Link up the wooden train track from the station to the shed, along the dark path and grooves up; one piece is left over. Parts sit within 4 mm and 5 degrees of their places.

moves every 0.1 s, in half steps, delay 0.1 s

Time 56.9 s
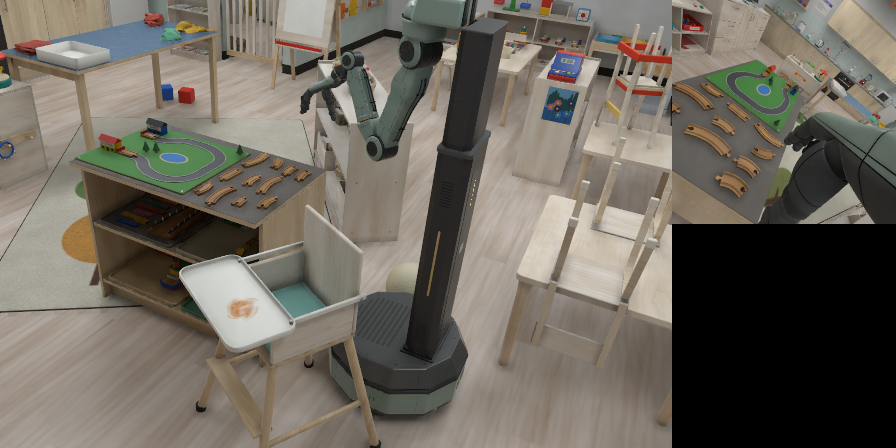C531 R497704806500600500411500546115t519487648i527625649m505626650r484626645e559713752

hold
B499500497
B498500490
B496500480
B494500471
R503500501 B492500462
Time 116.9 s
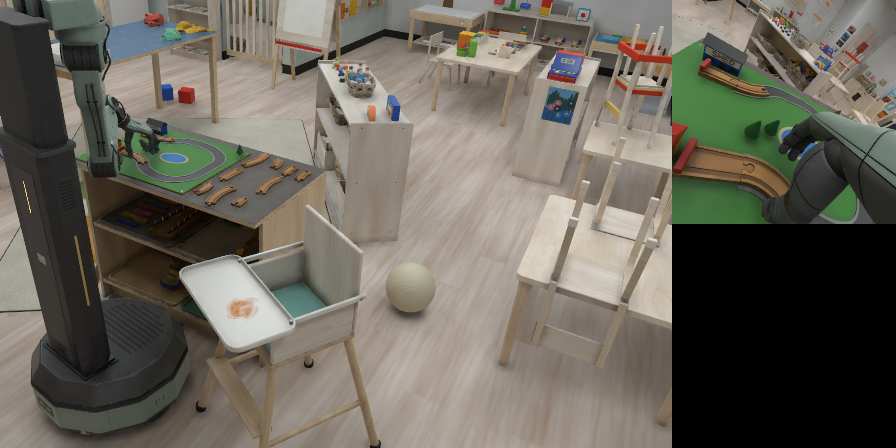C531 R314762818500600500579500561070t520511649i531600650m508600650r487548580e312729716

R595486431498534501500
R599494430498536501500
R599500430499536498500
R597502431499536496500
R599500430499536498500
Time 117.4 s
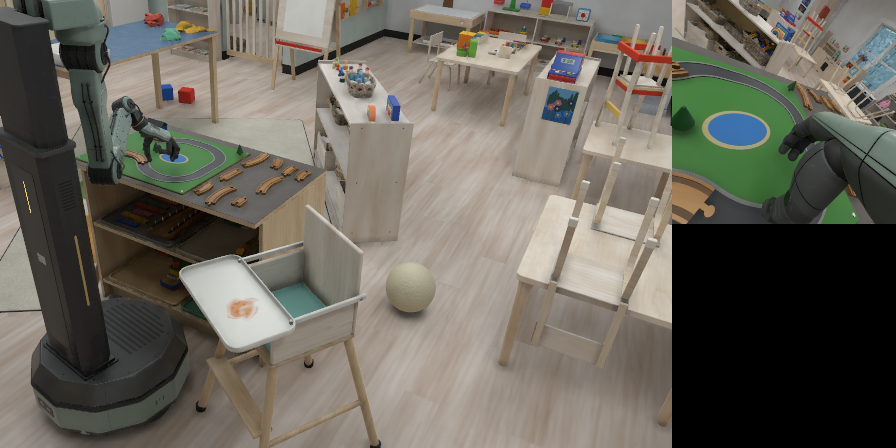C531 R340760799499600501595501533070t520511649i531600650m508600650r487548580e316730705

R599500430499536498500
R599502430497536499500
R599500430497536499500
R599500430499536496500
R597500431499536496500
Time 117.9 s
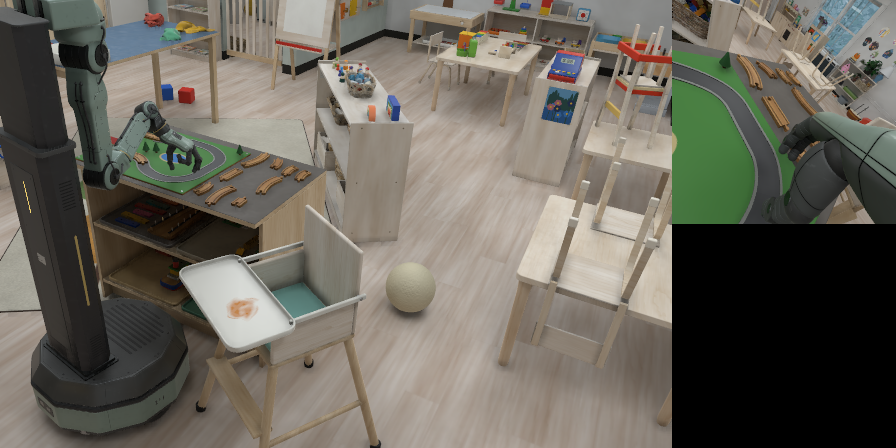C531 R368760780498600501600502499070t520511649i531600650m508600650r487548580e316730698

R599500430499538496500
R599502432499538496500
R599508432497536499500
R599516430497534499500
R578520444499528496500
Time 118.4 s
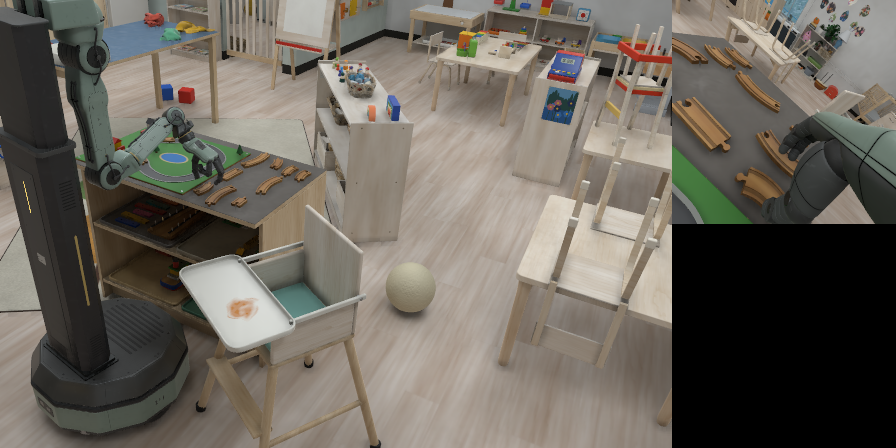C531 R395761761499600501594502465070t520511649i531600650m508600650r487548580e317730701

R551520463499520496500
R526514483
R509506497
hold
hold
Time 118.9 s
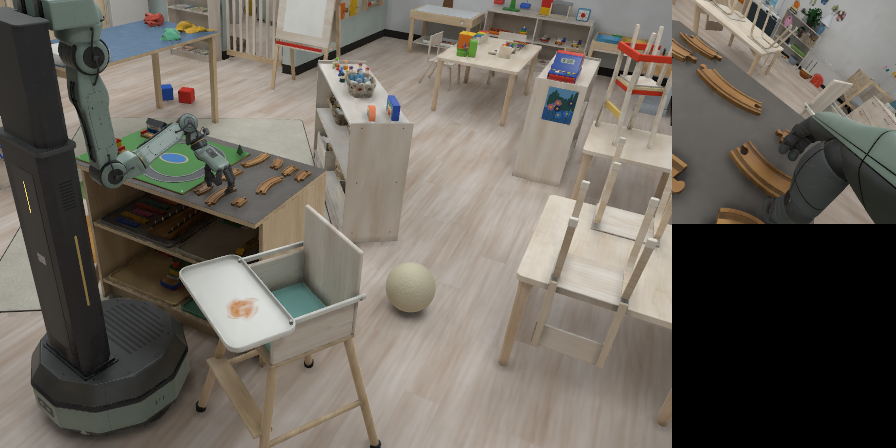C531 R405764754500600500589500454070t520511649i531600650m508600650r487548580e320730703

R500518500500502500500t500501500i500499500m500499500
R500532500t500504500i500496500m500496500
R500530500t500508500i500493500m500492500
R500522500499500498500t500510500i500490500m500490500
R500512500t500511500i500489500m500489500
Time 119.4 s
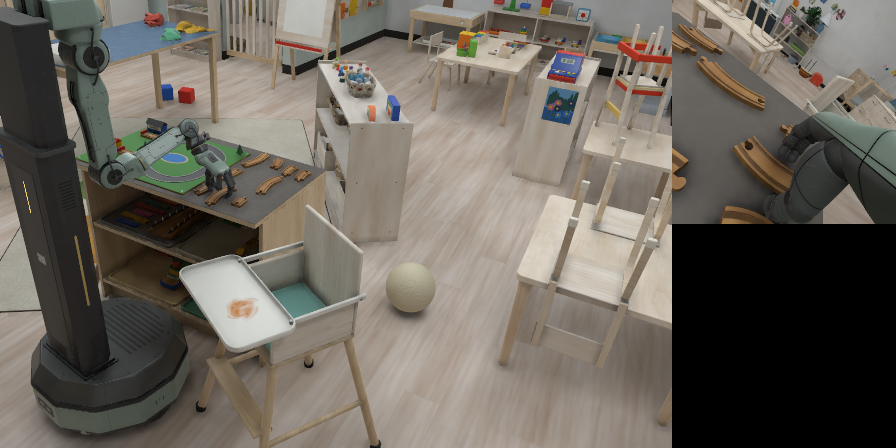C531 R405770754500600500588500453059t520517649i531595650m508595650r487548580e319730703

Rt500510500i500489500m500489500
Rt500510500i500495500m500494500
R502502499t500500499i500499500m500499500
R502498499t501510498i499494499m500494498r500500498
R500490500t502521495i499488497m499488496r500500496
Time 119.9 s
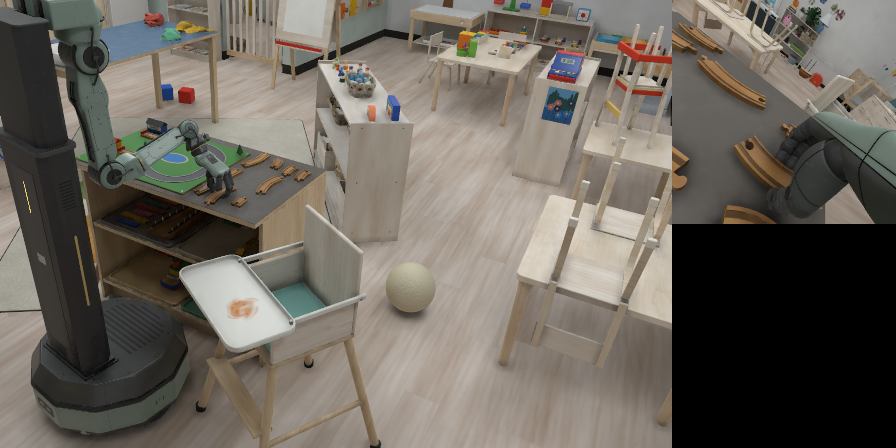C531 R405771754500600500588500453040t519525649i531584650m508584650r487548580e319730702

R500474500t502528493i499485496m499485495
R496462501t502526493m499487495r500500496
R486468507500494500500m500488496r500500497
R466478518500486500500t502523494i499488497r500500497
R433480533498472501500t502521495i499489498m499489497r500501497
